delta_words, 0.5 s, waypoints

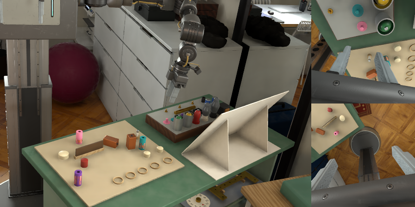R -385 416 1298, 0 100 0, -94 0 -34, 110. L 154 748 1529, -19 98 -3, 22 1 -98, 48. Base. Camera 925, 6 46 89, 99 -12 0

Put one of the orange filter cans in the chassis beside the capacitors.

R right 0 L left 154 near 137 cw 27 tipleft 12 B500500500
